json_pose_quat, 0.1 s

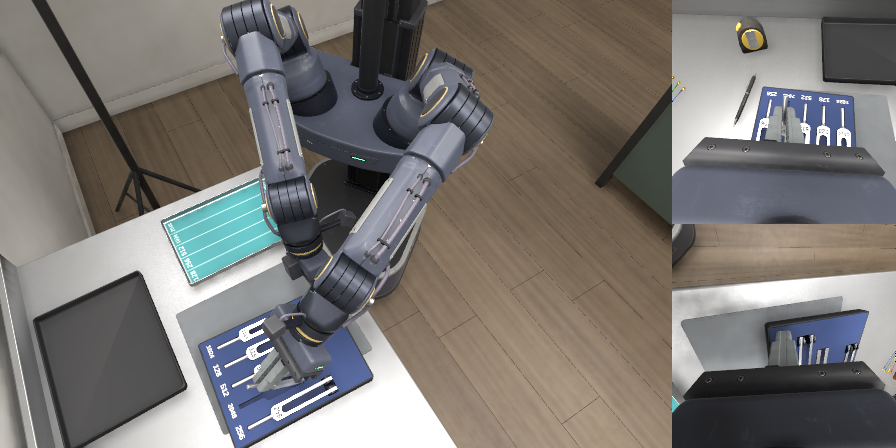R 588 146 838, 20 30 -93, 53 76 36, 0. L 784 141 899, 62 -35 -70, -56 -82 -9, 6. Camera 909 318 1645, -50 -22 -84, -41 91 1
{"right": {"position": [0.588, 0.146, 0.838], "rotation": [0.054, 0.295, 0.938, 0.175], "gripper": 0.000}, "left": {"position": [0.784, 0.141, 0.899], "rotation": [0.072, 0.876, -0.289, 0.380], "gripper": 0.006}}

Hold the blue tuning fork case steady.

{"right": {"position": [0.588, 0.146, 0.835], "rotation": [0.052, 0.295, 0.938, 0.173], "gripper": 0.001}, "left": {"position": [0.782, 0.143, 0.897], "rotation": [0.074, 0.876, -0.287, 0.381], "gripper": 0.000}}
